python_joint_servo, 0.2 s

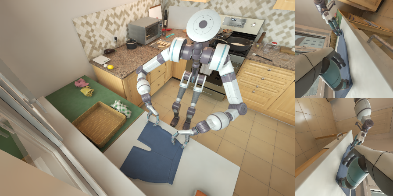R joints 39 51 -33 114 62 -34 -72, 666 -178 780, 71 6 -70, 0 100 8, 52, tips 19 22 153, 28 94 154, 6 94 155. L joints 47 38 -33 104 60 -42 -75, 749 124 782, 71 -6 -70, 0 100 -8, 52, tips 20 -22 153, 30 -94 154, 6 -94 155. Torso joints 450. Base. Camera 1302 173 1859, -60 -36 -71, -48 88 -4
right.servo_j([0.672, 0.882, -0.583, 1.996, 1.088, -0.600, -1.252])
right.gripper.move(0.052)
right.move_thumb(0.019, 0.022, 0.153)
right.move_index(0.028, 0.094, 0.154)
right.move_middle(0.006, 0.094, 0.155)
left.servo_j([0.815, 0.656, -0.580, 1.819, 1.049, -0.735, -1.316])
left.gripper.move(0.052)
left.move_thumb(0.020, -0.022, 0.153)
left.move_index(0.030, -0.094, 0.154)
left.move_middle(0.006, -0.094, 0.155)
torso.move(0.450)
base.move(0.000, 0.000, 0.000)

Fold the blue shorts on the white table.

right.servo_j([0.675, 0.878, -0.588, 1.988, 1.088, -0.604, -1.256])
right.move_thumb(0.023, 0.022, 0.154)
right.move_index(0.031, 0.094, 0.155)
right.move_middle(0.005, 0.095, 0.155)
left.servo_j([0.818, 0.654, -0.581, 1.814, 1.050, -0.735, -1.316])
left.move_thumb(0.022, -0.021, 0.153)
